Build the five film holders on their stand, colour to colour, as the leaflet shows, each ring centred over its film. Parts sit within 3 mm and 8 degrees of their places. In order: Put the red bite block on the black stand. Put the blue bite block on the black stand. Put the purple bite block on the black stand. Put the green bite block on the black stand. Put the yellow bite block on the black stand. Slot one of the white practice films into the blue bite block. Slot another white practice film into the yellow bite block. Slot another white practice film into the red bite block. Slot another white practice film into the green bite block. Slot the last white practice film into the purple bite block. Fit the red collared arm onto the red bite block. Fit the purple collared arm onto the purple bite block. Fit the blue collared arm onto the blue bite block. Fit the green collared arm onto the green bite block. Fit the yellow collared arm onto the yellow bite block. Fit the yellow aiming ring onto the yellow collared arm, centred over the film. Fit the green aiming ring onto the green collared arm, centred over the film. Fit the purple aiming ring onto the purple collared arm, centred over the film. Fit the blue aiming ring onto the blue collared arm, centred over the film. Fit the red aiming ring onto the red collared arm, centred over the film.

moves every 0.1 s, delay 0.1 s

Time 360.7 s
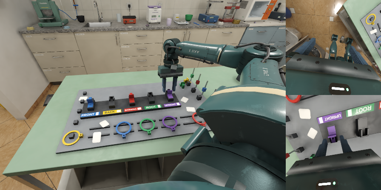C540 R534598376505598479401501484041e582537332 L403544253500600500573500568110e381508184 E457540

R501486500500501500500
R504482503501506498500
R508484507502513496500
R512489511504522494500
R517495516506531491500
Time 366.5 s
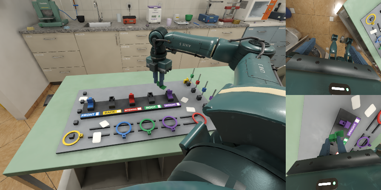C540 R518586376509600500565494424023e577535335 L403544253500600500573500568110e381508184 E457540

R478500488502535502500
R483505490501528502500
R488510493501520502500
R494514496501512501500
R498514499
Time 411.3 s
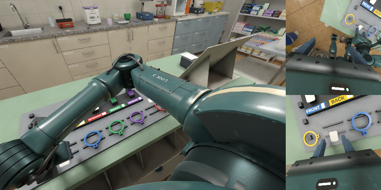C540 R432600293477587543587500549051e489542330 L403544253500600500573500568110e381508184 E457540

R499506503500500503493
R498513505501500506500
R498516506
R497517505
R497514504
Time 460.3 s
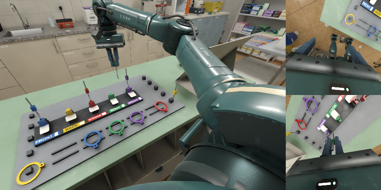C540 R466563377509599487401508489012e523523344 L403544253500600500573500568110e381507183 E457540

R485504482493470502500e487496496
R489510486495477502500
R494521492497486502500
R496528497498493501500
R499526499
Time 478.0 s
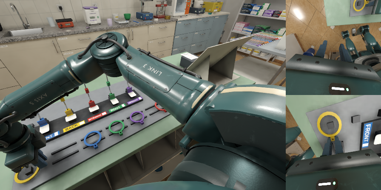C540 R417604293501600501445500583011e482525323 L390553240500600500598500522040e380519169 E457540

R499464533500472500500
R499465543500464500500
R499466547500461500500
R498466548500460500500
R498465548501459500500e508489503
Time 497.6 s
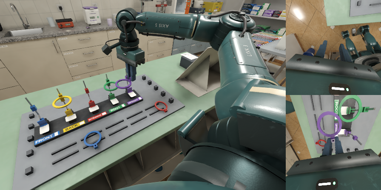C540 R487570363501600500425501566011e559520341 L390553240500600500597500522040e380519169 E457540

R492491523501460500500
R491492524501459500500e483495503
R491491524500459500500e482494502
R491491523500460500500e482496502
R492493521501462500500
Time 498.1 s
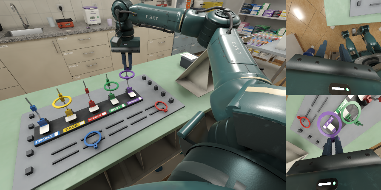C540 R482564378501600500401501487011e548518344 L390553240500600500598500522040e380519169 E457540

R493496518501467500500
R494499514501474500500
R496504510501483500500
R498508506500490500500
hold
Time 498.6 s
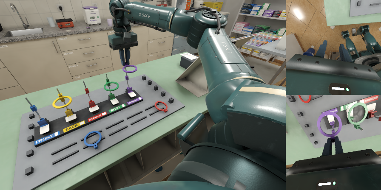C540 R479565385501600500415501447011e542519345 L390554240500600500598500522040e380519168 E457540

R499501501501499500500
R500500500
R500500499500500500500
R500501500
R499502500499500500500
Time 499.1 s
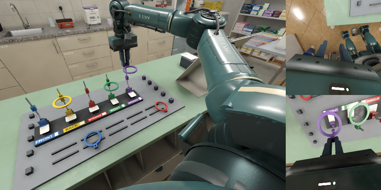C540 R479566385501600501416501446011e542519345 L390554240500600500597500522040e380519168 E457540

R499504499
R499506499
R500507500
R501507501
R500506500
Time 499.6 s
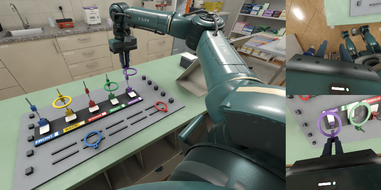C540 R479569385501600500416501446011e542520345 L390554240500600500597500522040e380519168 E457540

hold
R500501500
hold
hold
R500504500
R500508500
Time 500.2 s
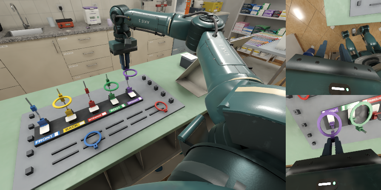C540 R479571385501600500416501446011e542521345 L390554240500600500597500522040e380519168 E457540

R501511499
R501512499
R500512499
R500511499
R501509499
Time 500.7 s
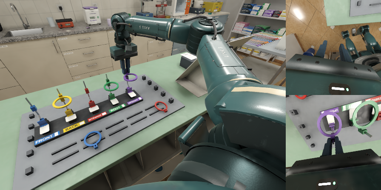C540 R479577384501600500416501446011e543524345 L390554240500600500598500522040e380519168 E457540

R501507499
R500505500
hold
R500501500
hold
hold
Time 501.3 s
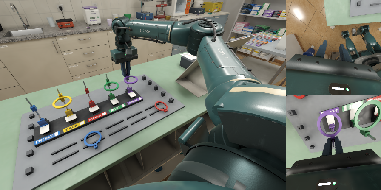C540 R479579384501600500416501446011e544524346 L390554240500600500598500522040e380519169 E457540

R500501500500501500518
hold
hold
hold
R500498500
R500491500
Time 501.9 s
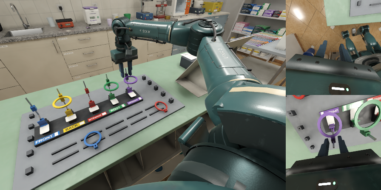C540 R479579384501600500416501446029e544524346 L390554240500600500597500522040e380519168 E457540

R500481500
R500469500e498485497
R500461499
R498462494
R496471487499500499500
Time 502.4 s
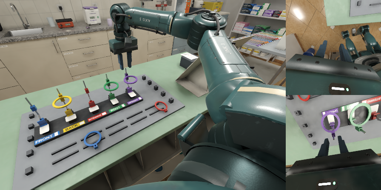C540 R479566384501600500416501446029e543519344 L390553240500600500597500522040e380519168 E457540

R493486474498500499500
R490501463497500498500
R488515455497500498500
R486525450496500498500
R486528449496500498500e497503501
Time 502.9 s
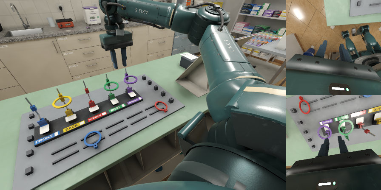C540 R474563365503600496416501446029e543517344 L390553240500600500598500522040e380519169 E457540

R485529448496500498500
R485529448496500498500
R485529448496500498500
R486529449496500498500
R486529449496500498500
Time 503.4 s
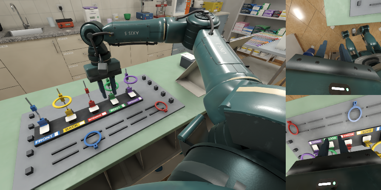C540 R465579336508599490416501446029e535521345 L390553240500600500598500522040e380519168 E457540

R485528448496500498500e471506499
R485527450496501498500
R488526456496501498500
R491523465497500499500
R494520478498500500500
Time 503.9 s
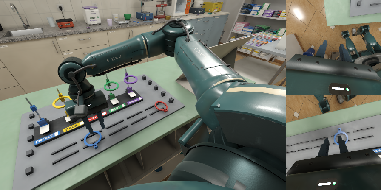C540 R458594310512598483415501447029e520526344 L390553240500600500598500522040e380519169 E457540

R497516489
R499509497
hold
hold
R500500500
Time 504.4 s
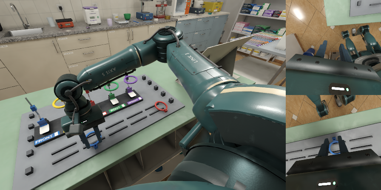C540 R457600305512598482415501447029e517528344 L390553240500600500598500522040e380519168 E457540

R500501500
R499509500
R499516500500499500500
R500517500
R500513500
R500507500
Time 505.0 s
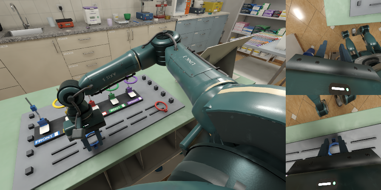C540 R456606305512598482416501446029e516532344 L390553240500600500597500522040e380519168 E457540

R500502500
hold
hold
R500500500500500500471
hold
hold
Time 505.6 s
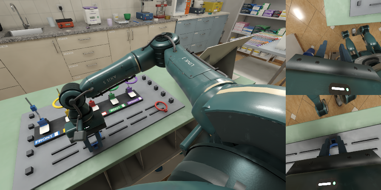C540 R456607305512598482416501446015e516532344 L390553240500600500597500522040e380519168 E457540

hold
hold
hold
R500495500
R500485500
R500474500501501500500e502484499
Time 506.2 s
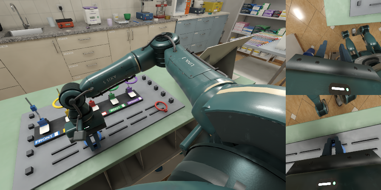C540 R456606305512598482416501446011e517531344 L390553240500600500598500522040e380519168 E457540

R498463501501503499500e502478498
R493460503502510498500e499476496
R486465506504521498500
R479472509507531498500
R474479512508537497500
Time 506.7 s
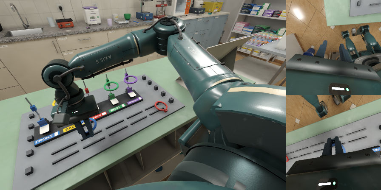C540 R452587307510598485405505468011e515519341 L390553240500600500597500522040e380519169 E457540

R471483513508540498500
R471487513508541499500
R472488512507542500500e483485488
R472489512507542501500e483485487
R471489513506542502500e483488487
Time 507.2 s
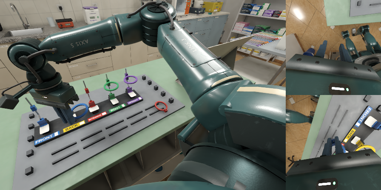C540 R436578315505600494411507545011e505511335 L390553240500600500598500522040e380519168 E457540

R471489513506542502500
R472489512505542503500
R472489512505542504500
R471489513504542504500
R471489513504542505500
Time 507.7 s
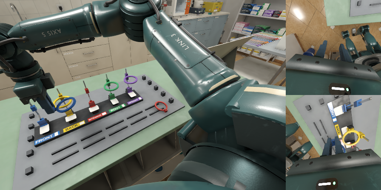C540 R420572322499600504472496596011e494507327 L390553240500600500598500522040e380519169 E457540

R472489513504542506500
R472489512503542507500
R471489512502541507500
R472490513502541508500
R475492512502537508500
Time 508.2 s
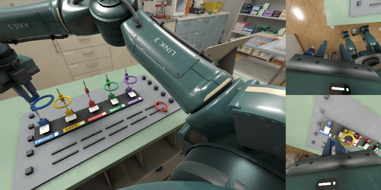C540 R404565329493599513550492586011e482508316 L390553240500600500597500522040e380519168 E457540

R479495509501531507500
R484500506500523506500
R490506505501514504500
R495507503501507502500
hold
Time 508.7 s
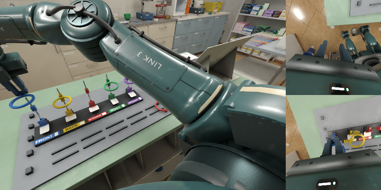C540 R396565333490598519584498555011e476512310 L390553240500600500598500522040e380519168 E457540

hold
hold
hold
R501502500
R502503499
R501505499
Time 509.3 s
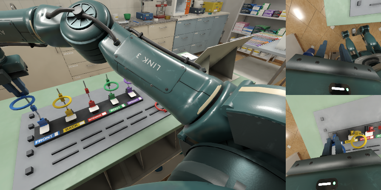C540 R396566333489598519584499554011e476512311 L390553240500600500598500522040e380519168 E457540

R500506500
R500507500
R500506500
hold
R500501501
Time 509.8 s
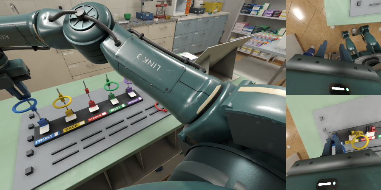C540 R396569333489598519584499554011e476513312 L390553240500600500597500522040e380519168 E457540

hold
hold
R501504499
R501509498500501500500e500499500
R501512499
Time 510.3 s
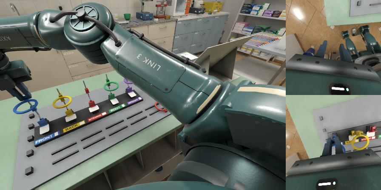C540 R396570333489598519584499554011e476513312 L390553240500600500597500522040e380519168 E457540

R500512499
R500512499
R500511499
R500509499
R500507499
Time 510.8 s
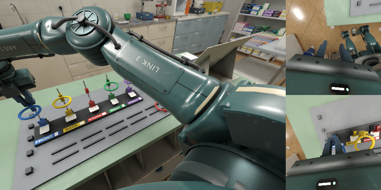C540 R396577332489598519585499553011e476515313 L390553240500600500598500522040e380519168 E457540

R500504499
R500503500
hold
hold
hold
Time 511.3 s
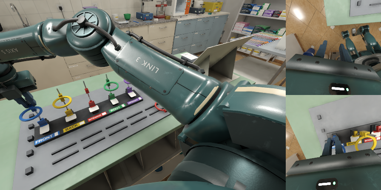C540 R396578332489598519585499553011e476515313 L390553240500600500598500522040e380519169 E457540

R500503499500500499518
hold
hold
hold
R500494500
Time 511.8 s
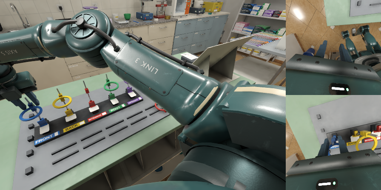C540 R396579332490598519585498553029e476516312 L390553240500600500597500522040e380519168 E457540

R500486500
R500475500
R501465500
R508464501499500500500
R519472502497500500500
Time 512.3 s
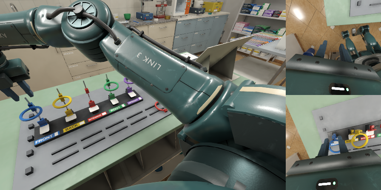C540 R397566332490598519585498553029e476512311 L390553240500600500597500522040e381519169 E457540

R533486505495500499500
R546500507494500499500
R554509508493500499500e551483534
R558514508493500498500
R559516507492500498500
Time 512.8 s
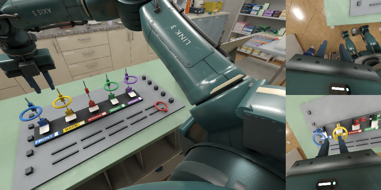C540 R419563335491599509585503553029e496500324 L390553240500600500598500522040e380519168 E457540

R559517508492500498500
R559517509492501498500
R559517508492501497500
R559517508493500497500
R559517508493500498500
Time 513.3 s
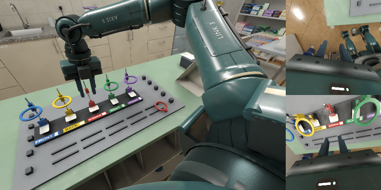C540 R452572339494600495585508552029e526502338 L390553240500600500598500522040e380519168 E457540

R558516509492500498500e555523509
R558516509492500498500e554527505
R558517509493500498500e553531500
R559517509493500497500e551531495
R559516509493500497500e548530490
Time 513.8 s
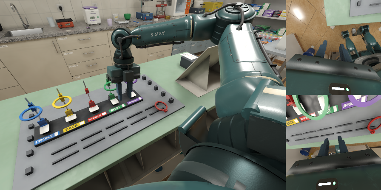C540 R484581344497598481586513550029e557515341 L390554240500600500597500522040e380519168 E457540

R558516509493501498500e545530486
R558516509493501498500e541530483
R558516509493500497500e538526480
R554516509493500497500e530521481
R546515508494500498500
